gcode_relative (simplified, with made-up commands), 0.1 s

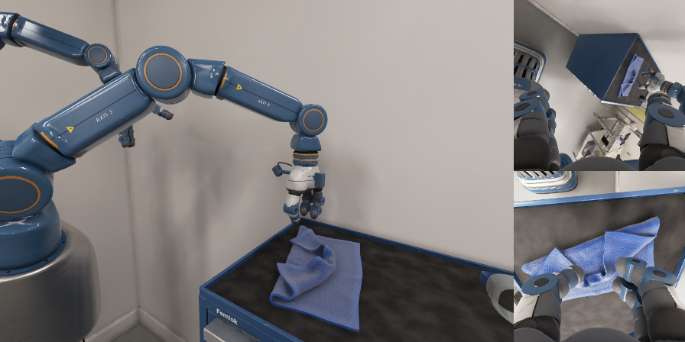R 455 -562 1078, 0 -1 -100, 99 -13 0, 36, tips 0 -30 116, 15 28 118, -15 28 117. L 339 -117 1262, 22 -52 -82, 50 -66 56, 115, tips 0 72 116, 15 -71 117, -15 -71 117. Camera -103 -807 1305, 81 55 -21, 57 -82 2

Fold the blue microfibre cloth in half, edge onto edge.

T1 G91 G1 X2.4 Y6.3 Z-2.1 A0.1 B-0.1 C-10.4 S36.1
